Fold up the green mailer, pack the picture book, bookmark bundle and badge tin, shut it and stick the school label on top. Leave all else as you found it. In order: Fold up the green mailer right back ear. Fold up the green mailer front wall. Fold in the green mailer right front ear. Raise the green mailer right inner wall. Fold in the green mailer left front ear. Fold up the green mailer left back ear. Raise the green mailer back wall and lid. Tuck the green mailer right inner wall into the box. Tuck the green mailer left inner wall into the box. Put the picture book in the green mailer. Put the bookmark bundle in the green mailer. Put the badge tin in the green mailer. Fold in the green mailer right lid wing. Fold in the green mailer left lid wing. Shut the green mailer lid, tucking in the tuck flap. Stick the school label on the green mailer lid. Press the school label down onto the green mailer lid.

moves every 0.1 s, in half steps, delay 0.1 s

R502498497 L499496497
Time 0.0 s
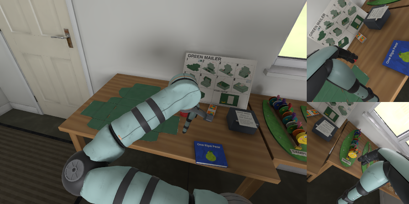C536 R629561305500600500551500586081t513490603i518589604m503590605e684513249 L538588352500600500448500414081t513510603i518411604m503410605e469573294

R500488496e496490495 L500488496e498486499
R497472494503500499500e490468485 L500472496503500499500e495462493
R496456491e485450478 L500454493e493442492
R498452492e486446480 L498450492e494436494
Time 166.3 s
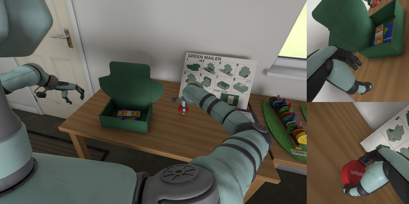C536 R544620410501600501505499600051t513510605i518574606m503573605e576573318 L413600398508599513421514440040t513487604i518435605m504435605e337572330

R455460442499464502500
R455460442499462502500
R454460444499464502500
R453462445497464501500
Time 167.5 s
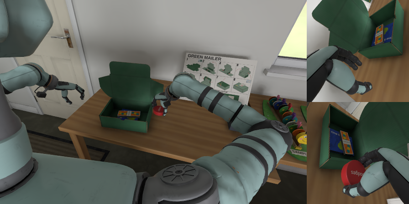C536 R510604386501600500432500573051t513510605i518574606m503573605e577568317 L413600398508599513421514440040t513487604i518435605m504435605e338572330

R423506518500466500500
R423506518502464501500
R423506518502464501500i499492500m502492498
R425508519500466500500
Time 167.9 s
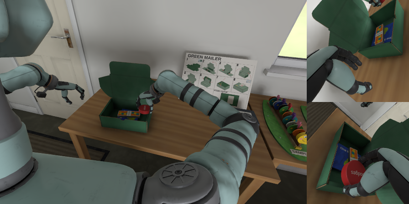C536 R493605390500600500414500552051t513510605i518574606m503573605e566572329 L413600398508599513421514440040t513487604i518435605m504435605e337572330

R423506518502466501500
R423506518502464501500
R428506517502466501500
R458502508502480501500
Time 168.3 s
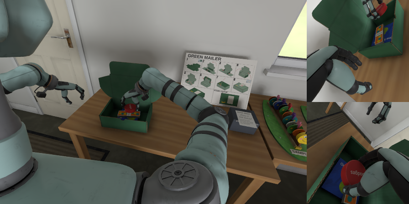C536 R476608395500600500404500526051t513510605i518574606m504573605e550575340 L413600398508599513421514440040t513487604i518435605m504435605e337572330

R488498500
R502496497
hold
hold
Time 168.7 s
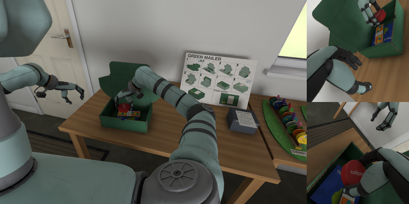C536 R470609396500600500402500518051t513510605i518574606m504573605e544575343 L413600398508599513421514440040t513487604i518435605m504435605e337572330

hold
hold
R503498499
hold
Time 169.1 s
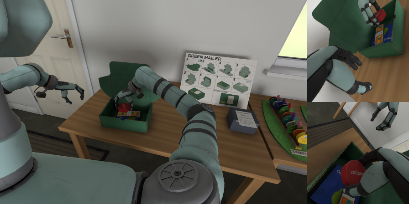C536 R470609396500600500402500518051t513510605i518574606m504573605e544575343 L413600398508599513421514440040t513487604i518435605m504435605e337572330

hold
R502496497
hold
R502516497
R501554498
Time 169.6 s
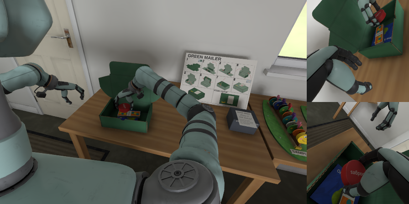C536 R471609397500600500402500518051t513510605i518574606m504573605e544576342 L413600398508599513421514440040t513487604i518435605m504435605e337572330

R501572498
R502570497
R502556497
R502536497
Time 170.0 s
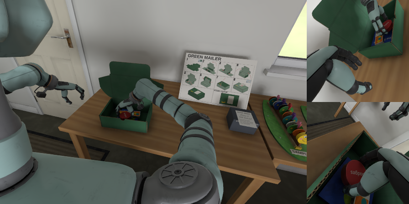C536 R470625396500600500402500518051t513510605i518574606m504573605e542584341 L413600398508599513421514440040t513487604i518435605m504435605e337572330

R502518497t500508499i499496500m500496499
Rt500501500i500499500m500499500
R501498498t500499500i500501500m500501500
Rt500499500i500502500m500502500
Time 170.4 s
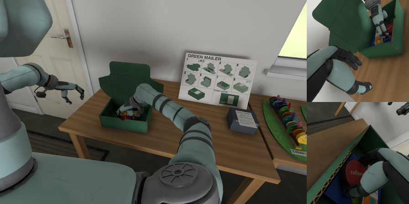C536 R471629396500600500402500518053t513508605i518574606m504573605e542587339 L413600398508599513421514440040t513487604i518435605m504435605e337572330

Rt500499500i500502500m500502500
hold
Rt500496500i500504500m500504500
Rm500502500
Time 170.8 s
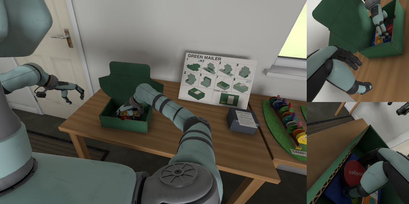C536 R471629396500600500402500518056t513507605i518576606m504576605e542587339 L413600398508599513421514440040t513487604i518435605m504435605e337572330

Rt500495500i500502500
Ri500499500
Rt500495500i500501500m500503501
Rt500496500
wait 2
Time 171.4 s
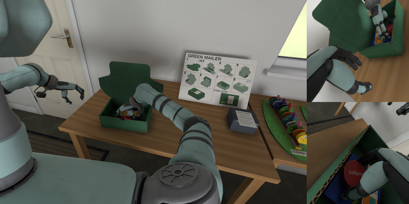C536 R471629396500600500402500518068t513499605i518580606m504580606e542587340 L413600398508599513421514440040t513487604i518435605m504435605e337572330

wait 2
R501466498 L504490509495492488500t500499500
R501432498 L508482518491484476500
R503410499500502500500 L510480522488480472500t500494500i499503500m500502500
R503400499500506500500t500502500i500499500m500498500 L510482522488480472500t500499500i500502500m500501500
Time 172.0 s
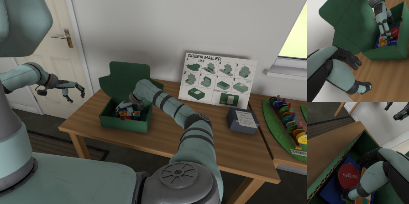C536 R470619397500600500402500518069t513499605i518580606m504580606e543580341 L414598401518598509428519433039t513487604i518435605m504435605e338573331

R506400506502516501500t500503500m500499500 L509482524489480471500t500492499i500505500m500503500
R509406512502526504500t500508501i500496501m500498500 L509482524489480471500t500501500i500499500m500499500
R512408516502532504500t500502500i500497500m500497500 L510482522488480472500i500499500m500501500
R512410519505534503500t500502500i500499500m500499500 L510482522488480472500t500503500i500499500
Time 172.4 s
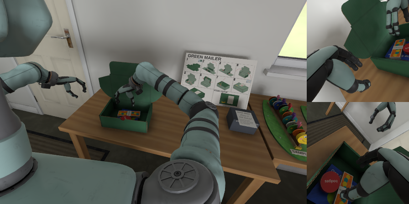C536 R471601398499600502404499530065t513502605i518579606m504579606e546571343 L416595406536593505443526422032t513482604i518438605m504437605e339575331

R512410519505536503500t500506500i500497500m500498500 L509482521489480471500t500501500
R512410519505536503500t500502500i500499500m500496500 L510482519489480471500i500501500
R511412518505536503500t500502500i500498500m500495500 L510482519488480472500t500495500i500503500m500501500
R512414519505536503500t500502499i500499499m500495499 L510484522488480472500t500499500i500501500
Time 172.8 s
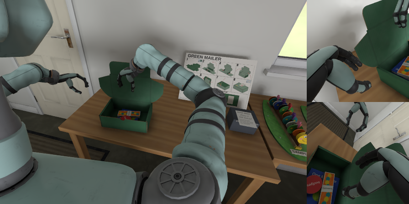C536 R474581403498600505416495554057t513507605i518576606m504576606e548559343 L419591411555583503461529412035t513484604i518437605m504437605e341578332

R512420519504536505500i500498499m500496499 L510486522488480472500t500493500i500504500m500502500
R513428517504536505500t500503500i500497500m500496500 L510486522490480473500t500501500i500500501m500501500
R513440517505536503500i500495500 L511486520489480471500i500499500
R511452518505536503500t500504500i500498500m500499500 L511486520489480471500i500499500
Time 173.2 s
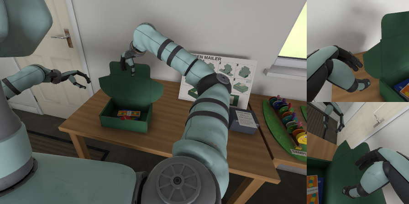C536 R476564408497600509434491575051t513509604i518573605m504571605e547547343 L421588416571570506481526405028t513480604i518440605m504439605e343581334

R511464518505536503500t500509500i500495500m500498500 L510486519488480472500
R511476518506536501500t500502500m500497500 L511486520488480472500
R511486518505536503500t500502500m500498500 L511486520488478472500
R512494519505536503500t500506499i500494500m500496500 L512486519488480472500
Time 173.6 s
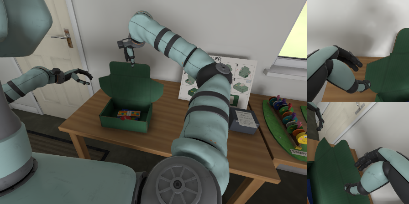C536 R478556413498599513458487590041t513515605i518568605m504568605e544540342 L423585422583554511501519402032t513483604i518439605m504439605e345584335

R512496519505536503500t500501500i500499500m499500500 L512486519489480471500t500495500i500503500m500501500
R511498518505536503500t500505499i500496499m500498499 L511488520489480471500t500499500i500501500
R512498516505536503500t500497500i500499500m500499500 L511488520488480472500t500494500i500504500m500502500
R512498516505536503500t500498500m500498500 L512488519489480475500t500502500i500499500m500500501
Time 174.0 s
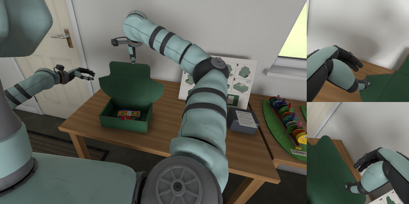C536 R480556418500599517485483597035t513517604i518565605m503566605e541537343 L426583427591536521519508402028t513480604i518440605m504439605e349589336

R511498518505536503500 L508490509493488484500
R511498518505532503500 L504494500499496495500m500499500
R507498508504520500500m500499500
hold
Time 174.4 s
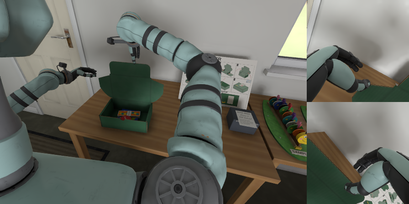C536 R483556422502598520511480597036t513516604i518564606m504564605e536535344 L427581430593526527529500404030t513482604i518440605m504439606e354594338

hold
hold
hold
L504496498
L506496497
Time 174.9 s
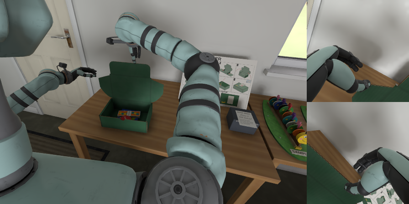C536 R483556423503598521514479597035t513516604i518564606m504563605e535535344 L427581430593526528529500404030t513482604i518439605m504439605e354594337

L506496497
R503498495
hold
R502496497
